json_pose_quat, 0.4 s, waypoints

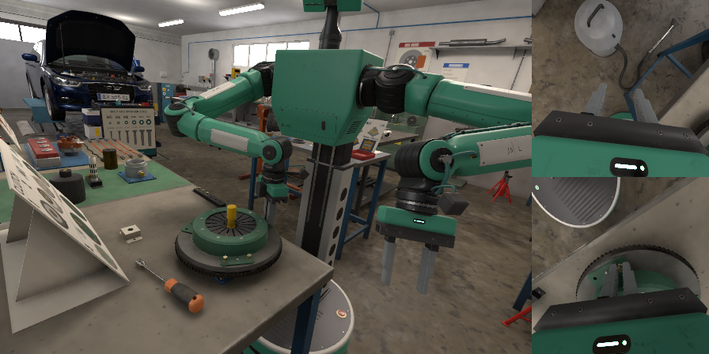R 389 72 76, 0 -1 -100, 45 90 -1, 9. L 499 455 153, 30 15 -94, 43 -90 -1, 46. Base. Camera 948 489 445, -74 -59 -33, -64 76 9
{"right": {"position": [0.389, 0.072, 0.076], "rotation": [0.001, 0.229, 0.973, -0.003], "gripper": 0.009}, "left": {"position": [0.499, 0.455, 0.153], "rotation": [0.042, -0.961, -0.215, -0.167], "gripper": 0.046}, "base": [0.000, 0.000, 0.000]}

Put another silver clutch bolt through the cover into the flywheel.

{"right": {"position": [0.389, 0.073, 0.070], "rotation": [0.001, 0.261, 0.965, -0.002], "gripper": 0.000}}
